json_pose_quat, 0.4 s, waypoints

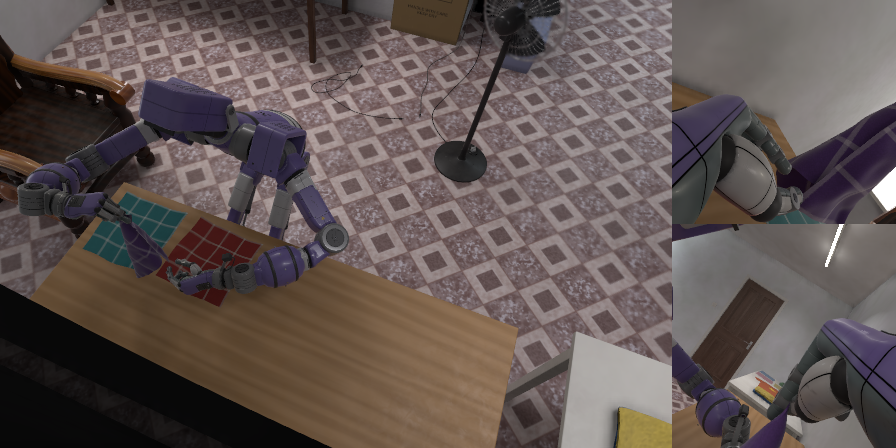R 501 -12 1179, -23 67 -70, -23 67 71, 0, tips 4 51 121, 20 35 119, 6 47 62, -10 43 56. L 507 68 969, -24 -95 -18, -97 25 0, 6, tips 16 -32 124, 16 -62 124, 7 -43 73, -10 -40 65. Base. Camera 826 741 2184, -47 -22 -86, -44 90 1
{"right": {"position": [0.501, -0.012, 1.179], "rotation": [0.061, 0.152, -0.911, -0.379], "gripper": 0.000, "thumb": [0.004, 0.051, 0.121], "index": [0.020, 0.035, 0.119], "middle": [0.006, 0.047, 0.062], "ring": [-0.010, 0.043, 0.056]}, "left": {"position": [0.507, 0.068, 0.969], "rotation": [0.507, 0.471, -0.606, 0.393], "gripper": 0.006, "thumb": [0.016, -0.032, 0.124], "index": [0.016, -0.062, 0.124], "middle": [0.007, -0.043, 0.073], "ring": [-0.010, -0.040, 0.065]}, "base": [0.000, 0.000, 0.000]}

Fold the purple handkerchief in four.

{"right": {"thumb": [0.016, 0.058, 0.119], "middle": [0.006, 0.045, 0.063], "ring": [-0.010, 0.042, 0.056]}, "left": {"position": [0.498, 0.036, 0.963], "rotation": [0.507, 0.472, -0.605, 0.393], "gripper": 0.011, "thumb": [0.015, -0.029, 0.124], "index": [0.015, -0.066, 0.125], "middle": [0.006, -0.043, 0.074], "ring": [-0.010, -0.040, 0.067]}}
